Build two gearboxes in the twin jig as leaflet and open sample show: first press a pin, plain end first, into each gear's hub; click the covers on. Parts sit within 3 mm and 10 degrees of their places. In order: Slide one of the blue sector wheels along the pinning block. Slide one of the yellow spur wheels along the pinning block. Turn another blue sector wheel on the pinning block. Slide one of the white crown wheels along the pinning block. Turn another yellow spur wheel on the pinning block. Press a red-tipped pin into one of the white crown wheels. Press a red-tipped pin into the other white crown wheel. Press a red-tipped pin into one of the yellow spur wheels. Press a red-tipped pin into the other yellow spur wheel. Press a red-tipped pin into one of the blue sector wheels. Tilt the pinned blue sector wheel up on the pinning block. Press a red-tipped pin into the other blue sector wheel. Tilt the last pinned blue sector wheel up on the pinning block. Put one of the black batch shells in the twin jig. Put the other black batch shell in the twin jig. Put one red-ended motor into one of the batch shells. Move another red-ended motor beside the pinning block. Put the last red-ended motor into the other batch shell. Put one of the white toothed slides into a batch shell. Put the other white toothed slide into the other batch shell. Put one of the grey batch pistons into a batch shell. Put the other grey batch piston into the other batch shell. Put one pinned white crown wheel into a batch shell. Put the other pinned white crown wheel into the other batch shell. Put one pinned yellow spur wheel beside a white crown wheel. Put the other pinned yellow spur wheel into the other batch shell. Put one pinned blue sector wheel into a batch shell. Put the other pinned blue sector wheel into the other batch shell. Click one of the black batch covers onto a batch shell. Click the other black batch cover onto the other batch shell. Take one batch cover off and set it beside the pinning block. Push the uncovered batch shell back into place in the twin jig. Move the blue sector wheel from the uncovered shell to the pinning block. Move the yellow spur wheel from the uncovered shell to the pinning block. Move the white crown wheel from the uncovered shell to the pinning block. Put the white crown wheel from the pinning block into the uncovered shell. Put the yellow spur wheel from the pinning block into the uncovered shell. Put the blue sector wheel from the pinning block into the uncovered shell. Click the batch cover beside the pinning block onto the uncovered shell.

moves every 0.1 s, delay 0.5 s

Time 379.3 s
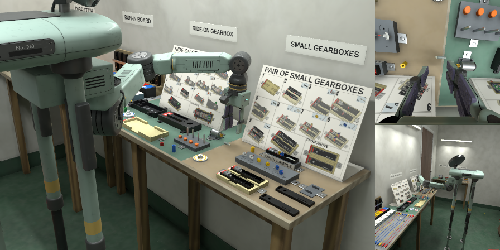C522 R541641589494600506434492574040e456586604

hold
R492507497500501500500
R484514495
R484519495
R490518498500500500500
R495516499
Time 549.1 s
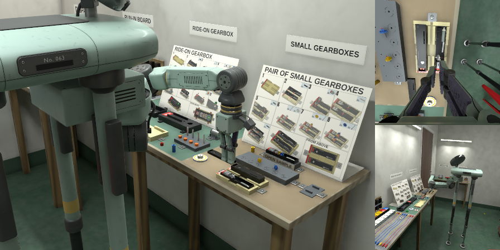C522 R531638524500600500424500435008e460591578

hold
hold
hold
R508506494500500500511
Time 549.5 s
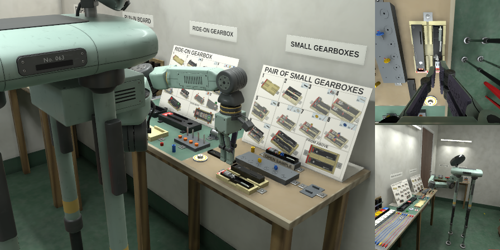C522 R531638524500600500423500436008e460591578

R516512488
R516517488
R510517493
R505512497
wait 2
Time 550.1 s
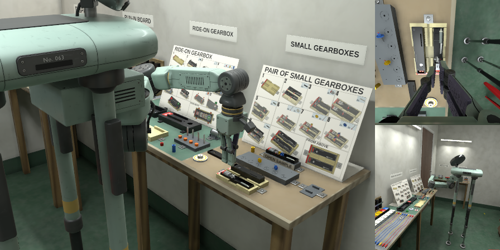C522 R534640521500600500423500436012e464591578

hold
R500504500
R500507500
R500508500
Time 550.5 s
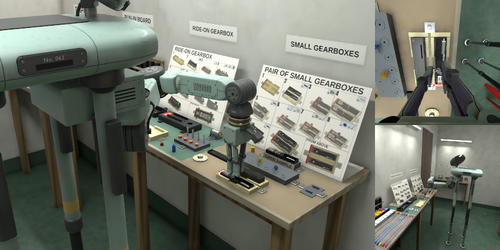C522 R537645519500600500423500436019e468593577

R500507500
hold
R501501501
R502500502
R502500502
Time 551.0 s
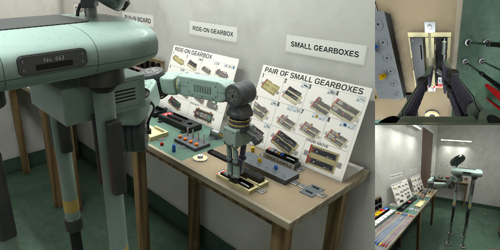C522 R537647519500600500423500436019e468594577

R502500501
hold
R500500500
hold
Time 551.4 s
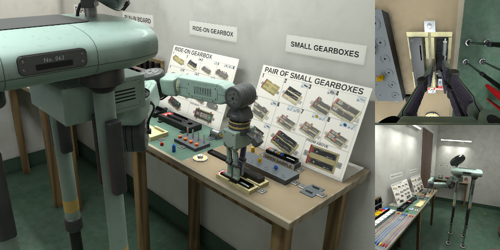C522 R537648520500600500423500436019e468594578

hold
hold
hold
R499500499500500500496
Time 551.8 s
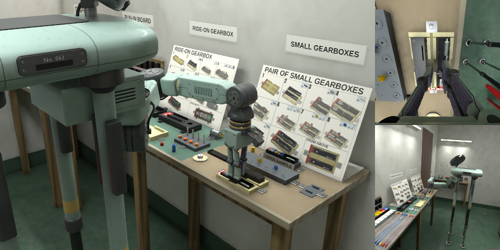C522 R538648520500600500423500436019e468594577

R499500499500500500493
R499500499
R499500499500500500495
R498500498
hold
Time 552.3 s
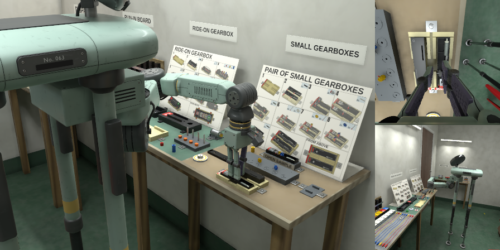C522 R537648520500600500423500436019e468594577

R499501499
R499501499500500500492
R498501499
hold
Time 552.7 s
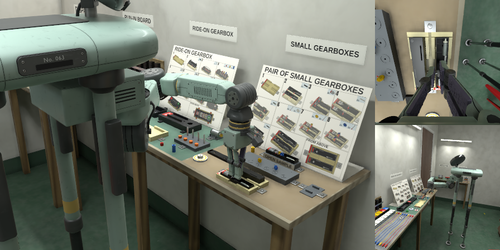C522 R537648519500600500423500436008e468594577

hold
hold
hold
R500497500
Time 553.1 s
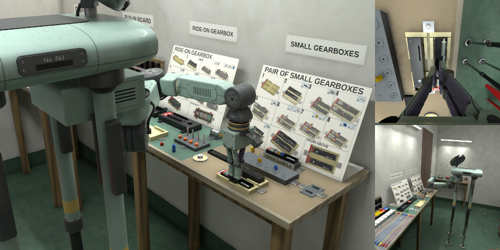C522 R536649519500600500423500436002e468594578

R500494500
R500494500
R500496500
hold
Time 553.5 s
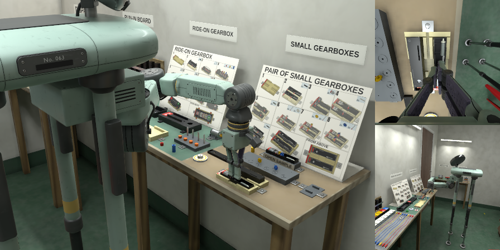C522 R536649519500600500423500436001e468594578

hold
hold
hold
hold
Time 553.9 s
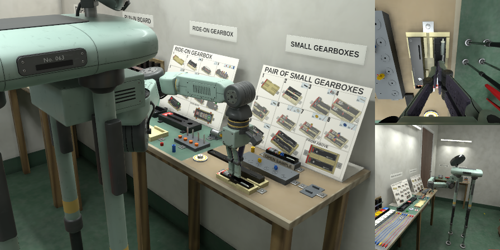C522 R536647519500600500423500436001e468593577

hold
R500496500
R500492500
R500490500
R500491500
R500494500
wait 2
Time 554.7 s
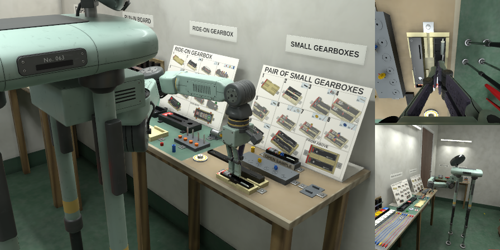C522 R536645519500600500423500436001e468592577

hold
R503495509495490497500
R505490518491479494500
R507491526487473493500
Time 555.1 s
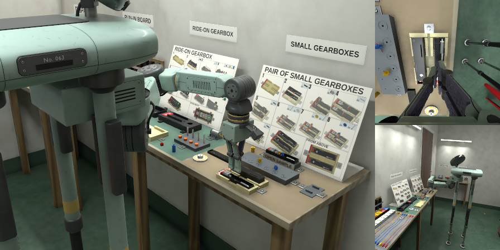C522 R536642519500600500423500436001e468591577

R508496529486472493500
R509499531485470494500
R508499532484470496500e467527497
R508500532483471497500
R509500531482472498500
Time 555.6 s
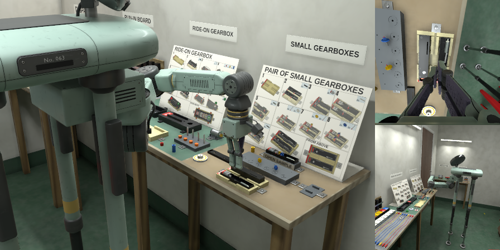C522 R537640524506600492437498422001e458595578

R509500532480472500500
R508500533479473501500
R508501532479474501500
R508504531478474502500
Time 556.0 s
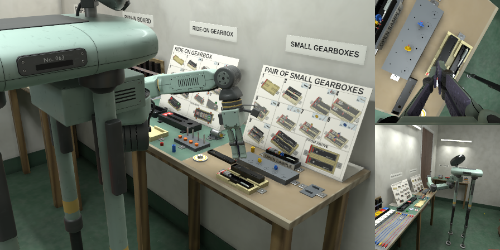C522 R541639537520595475474481405001e444606577

R508510527477476504500
R507517524477478505500
R504521515482483504500
R502519507488489503500
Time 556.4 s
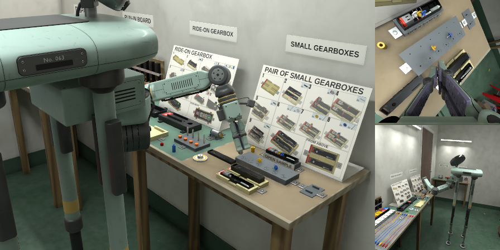C522 R545639550533585459511453412001e437614575

R501512502494494502500
R500505500497498501510
R500501500500500500503
R499499500
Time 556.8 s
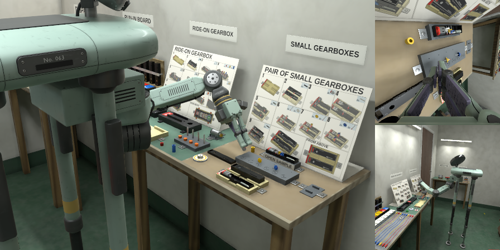C522 R548644561545571446540430441001e435623572

R499497502
R497494504
R493490508
R492489510
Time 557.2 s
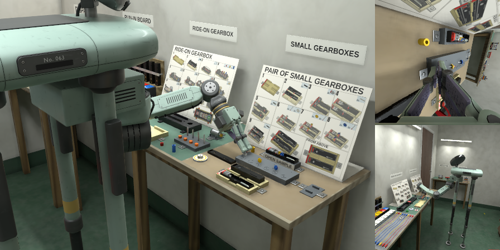C522 R548648562547567443546426450006e434626571

R494492507
hold
hold
hold
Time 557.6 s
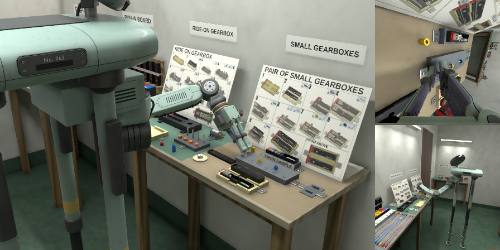C522 R547647563547568444545427450008e433625571

R496490498501501500500
R491482497502503501500
R486487496503504501500
R484499496503503501500
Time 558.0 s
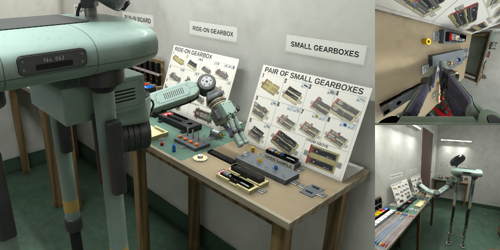C522 R545644566547568444545427450008e432624571

R489504498
R496502499
hold
hold
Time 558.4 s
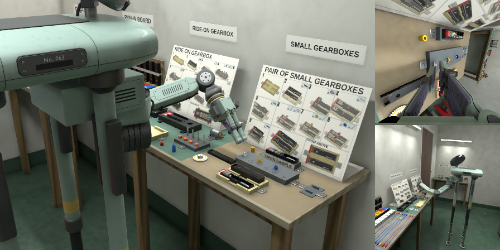C522 R541639564545570444544428446008e431620572

hold
hold
hold
R510505502500501500500
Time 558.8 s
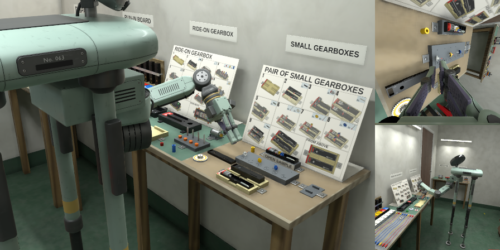C522 R539640564544571445544429445008e429621571

R519510503500502500500
R522513500
R516513497500501500500
R510511495
R506508495
R504506495
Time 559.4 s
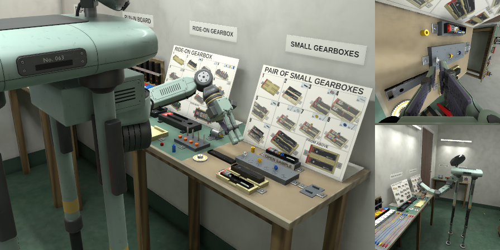C522 R542642564543571444543429444008e432621572

R503504496
R501503498
hold
R500500500
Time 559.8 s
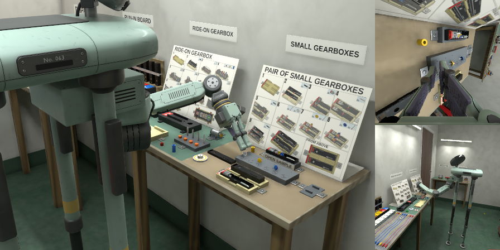C522 R547647563542571443543429444008e437623573

hold
R500500500500500500492
hold
hold
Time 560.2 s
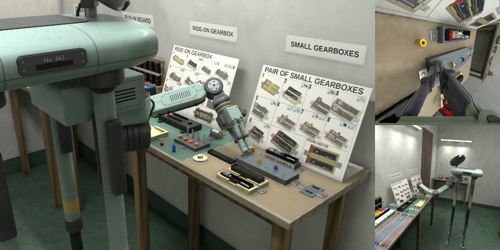C522 R548648562543571444543429444008e437623573

hold
hold
hold
hold
hold
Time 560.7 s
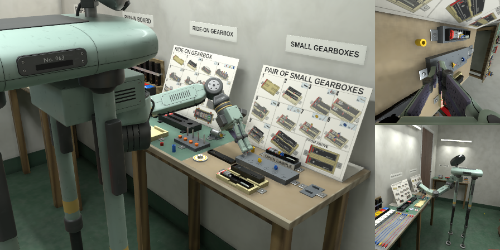C522 R548648562543571444543429444002e437623573

R499489498504503499500
R498479494508508498500
R496477485515514497500
R494482476520520496500
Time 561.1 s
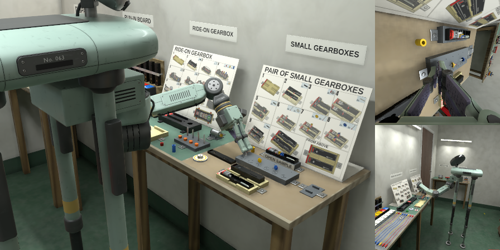C522 R548648562543571444543429444001e437623573

R492489470522524496500
R491495467522526497500e510481505
R490499466522527499500e513483505
R490500466520526500500e518481504
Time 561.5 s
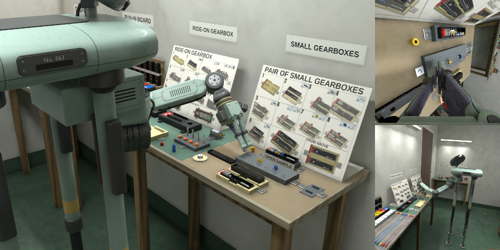C522 R547642559539576448534436432001e438618574

R490500466519528501500
R490501466518529502500
R490502467517528504500
R491501467515528505500
